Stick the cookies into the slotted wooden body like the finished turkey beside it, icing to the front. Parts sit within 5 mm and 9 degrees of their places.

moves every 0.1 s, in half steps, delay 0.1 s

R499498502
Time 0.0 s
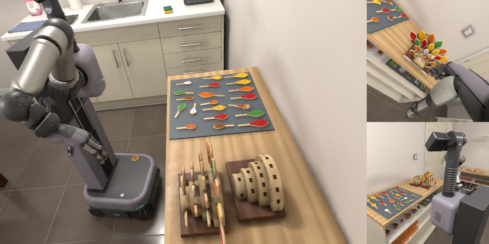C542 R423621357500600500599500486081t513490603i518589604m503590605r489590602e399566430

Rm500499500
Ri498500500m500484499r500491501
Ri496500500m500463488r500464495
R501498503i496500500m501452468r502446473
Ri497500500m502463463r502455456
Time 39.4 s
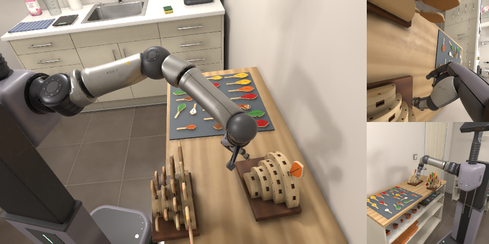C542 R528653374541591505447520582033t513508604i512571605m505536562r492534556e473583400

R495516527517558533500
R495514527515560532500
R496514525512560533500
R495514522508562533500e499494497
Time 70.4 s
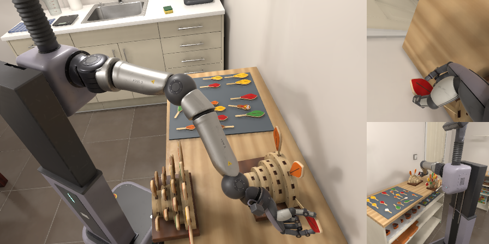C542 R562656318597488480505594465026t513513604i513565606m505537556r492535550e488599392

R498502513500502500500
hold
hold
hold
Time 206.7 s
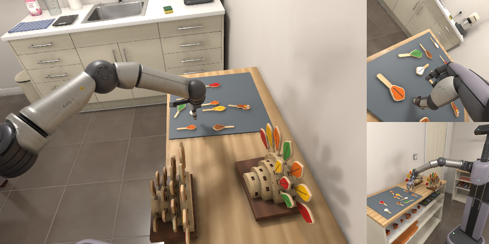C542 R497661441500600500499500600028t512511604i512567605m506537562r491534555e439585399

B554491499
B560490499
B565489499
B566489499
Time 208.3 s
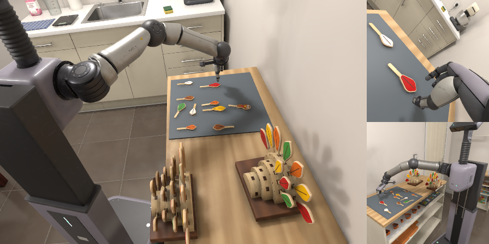C542 R525661502500600500500500600028t512511604i512567605m506537562r491534555e465584458

hold
hold
hold
R496514504
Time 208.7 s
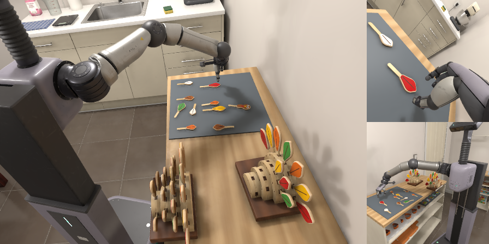C542 R525661503500600500500500600028t512511604i512567605m506537562r491534555e465585458

R492534512500498500500
R489548517
R489552517
R491548513
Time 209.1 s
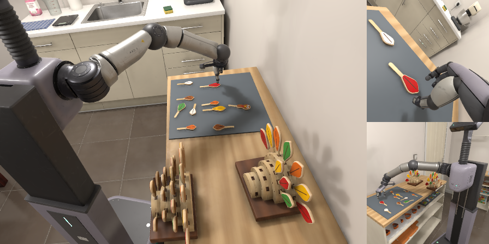C542 R524667505500600500500500600028t512511604i512567605m506537562r491534555e465590458

R495540506
R497530501
R498522499
R498512499
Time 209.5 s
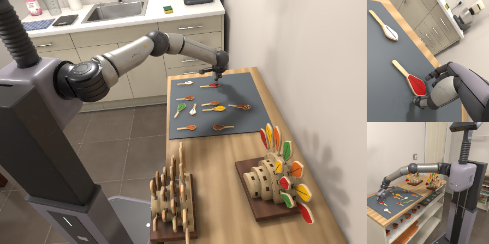C542 R524673506500600500499500600028t512511604i512567605m506537562r491534555e466595458

hold
R498502499
hold
Rt500506500i500495500
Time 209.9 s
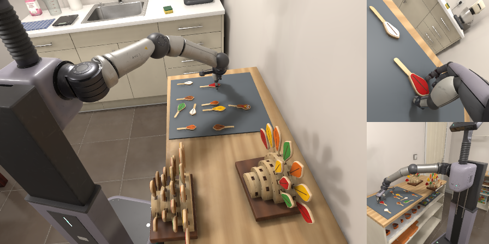C542 R524675506500600500499500600028t512511604i512567605m506537562r491534555e467596458

hold
hold
Rt500504500i500494500
Rt500504500i500494500
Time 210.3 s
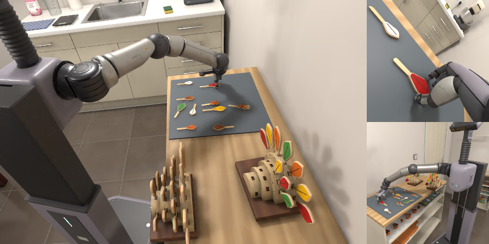C542 R524675506500600500499500600021t512517604i512564606m506537562r491534555e467596458

hold
Rt500502499i501496499
Rt501506499i502491498m500500498r500500499
Rt501511498i502487497m500500497r500500497
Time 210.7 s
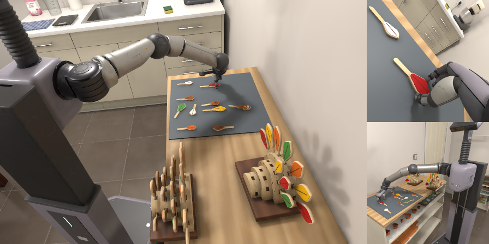C542 R524675506500600500499500600019t512517604i512562605m506537562r491534555e467596458

Ri502488498
Rt501512498m500500497
Rm500500497r500500498
Rr500500498
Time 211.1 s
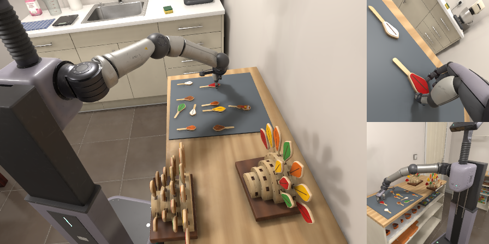C542 R524675506500600500500500600018t513518604i513561605m506537558r491534552e467596458

R496500498m500500497r500500498
hold
Rm500500498r500501498
Rm500500498
hold
Rm500501498r500501498
R498498499
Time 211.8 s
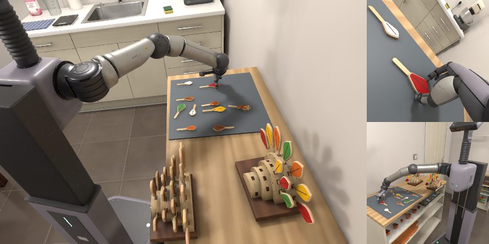C542 R524675506500600500499500600018t513518604i513561605m506537553r491535548e466596458

R498494499
R498486499
R498474499
R496462498
R496450498
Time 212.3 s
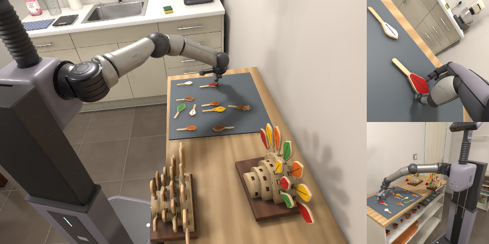C542 R524673506500600500499500600019t513518604i513561605m506538553r491536547e466593458

R496444494499498497500
R496446473497494487500
R496450446495490475500
R494454419491486460500
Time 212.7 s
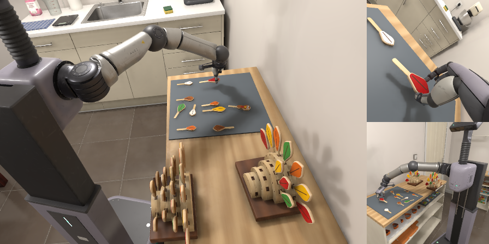C542 R524665504503600499498501600019t513518604i513561605m506538553r491536547e463584460

R493454398488482447500
R492456382487480442500
R493458371486480444500
R494462365487480446500
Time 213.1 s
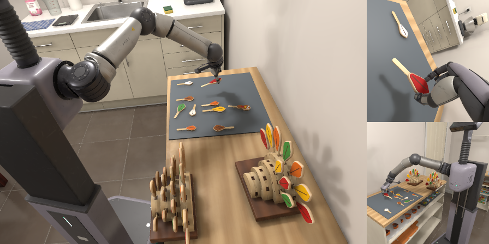C542 R524658488531595496490508599019t513518604i513561605m506538553r491536547e455568460

R498462362488482449500
R500464361487482451500t502511498
R500466361488484453500
R502468362487484455500
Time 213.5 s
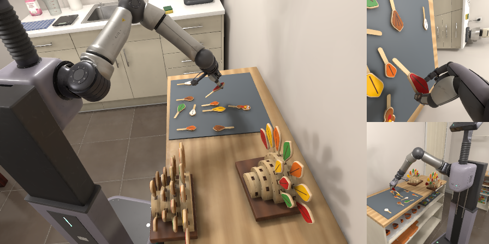C542 R525651466557582494483518597019t513518604i513561605m506538553r491536547e452560458

R504468363488484456500
R506468364488484456500
R508470363489484454500
R509472361489484454500
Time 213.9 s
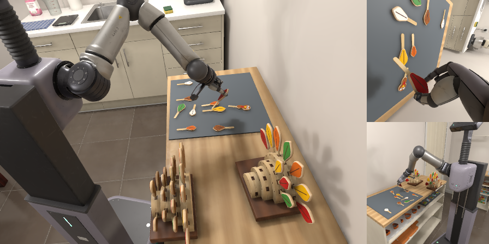C542 R526646444575566496481528594019t514518604i513561605m506538553r491536547e454560455

R511474362489484454500
R514476361489484454500
R517478363488484453500
R520480362488484452500
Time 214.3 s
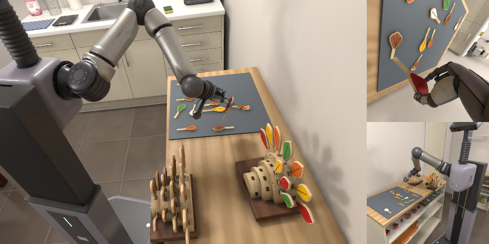C542 R529641422589545500481538590019t514518604i513561605m506538553r491536547e466565449

R524484362488482449500
R531488363488482447500
R536492366487482446500
R541498378489484454500
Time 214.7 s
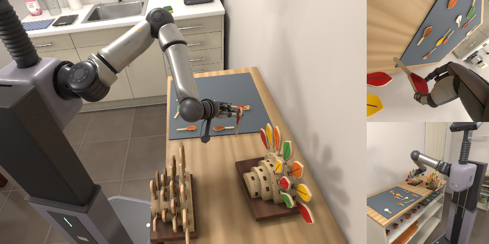C542 R534638401598519507484549586019t514518604i513561605m506538553r491536547e480574434

R546504395493488465500
R546510422495494479500
R543512446
R536512469
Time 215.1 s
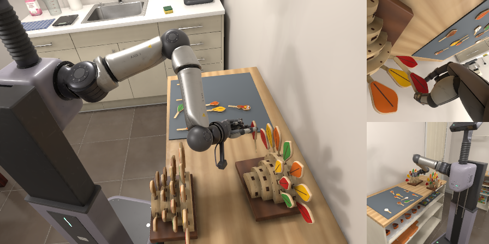C542 R542639384599501514488555583019t514518604i513561605m506538553r491536547e487582419

R528512485
R516508495
hold
hold
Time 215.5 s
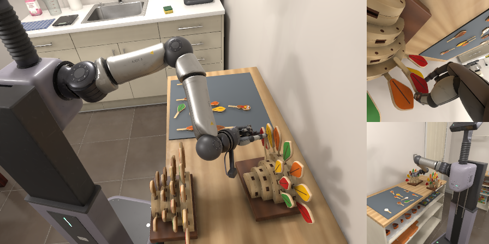C542 R546641381599500513489555582019t514518604i513561605m506538553r491536547e488584416

hold
hold
hold
R499500502
R498500504
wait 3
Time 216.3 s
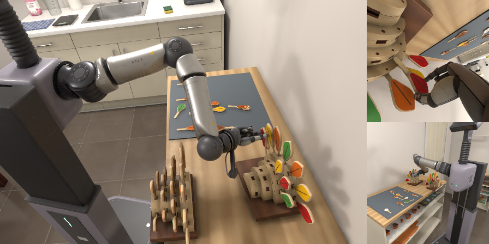C542 R546641381599500513489556582019t514518604i513561605m506538553r491536547e487584416

R499498502499498497500
R498500499496496496500
R498502499
R499504497
R499506497
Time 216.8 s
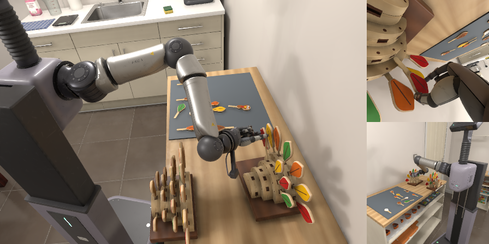C542 R546641381599499515489557581019t514518604i513561605m506538553r491536547e488585416

R498506495
hold
R498502499
hold
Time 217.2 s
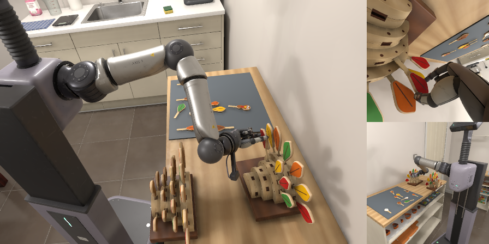C542 R546642380599499515488557581019t514518604i513561605m506538553r491536547e488585415

hold
hold
R498508495498502499500
R499516488497502501500
R501524485
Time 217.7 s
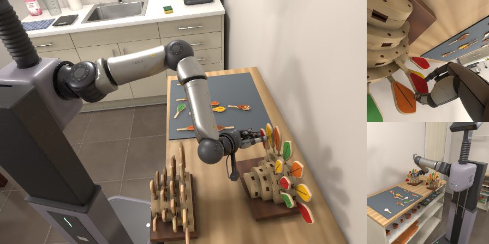C542 R547643380599499515489558581019t514518604i513561605m506538553r491536547e488586414

R502524483
R500520487
R500512491t500508498i501491498
R499506497t500503500i500497500
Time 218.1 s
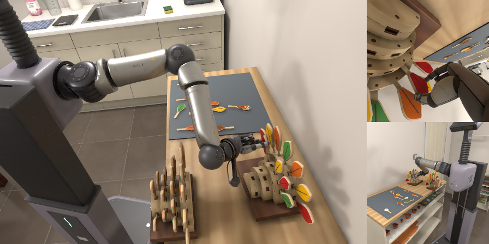C542 R547647377599499514489558581019t514518604i513561605m506538553r491536547e489588411

R498504504t500499500i500501500
Rt500498500i500502500
Rt500497500i500503500
Rt500497500i500503500
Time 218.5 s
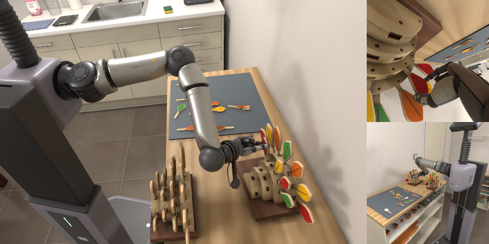C542 R547648377599499514489558581022t513516605i513563605m506538553r491536547e489588410

R497498501
Rt500498500m500499502r500499502
Rm500499505r500499504
R496494503r500499504
R495492506m500500505r500499505
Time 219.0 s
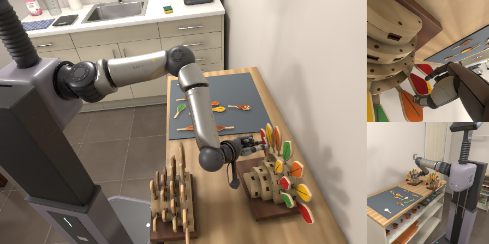C542 R547648377599499514489558581025t513513605i513566606m506537556r491535550e489588411

R487486509m500500505r500499504
R477482511r500499504
R468468511t499500500m500500503
R462456514e493476532
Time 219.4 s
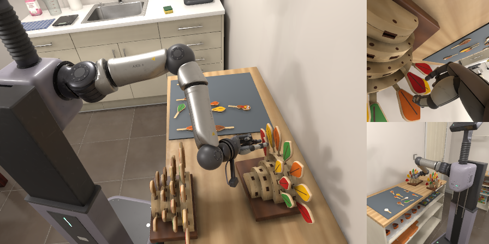C542 R545646379599499514489558581026t513513605i513566606m506537561r491533555e488586413

R451444531498498504500e486464549
R442442554496498509500t500498500i500502500e478460576
R434452583490494524500e463446596
R434468605485490539500e447438614
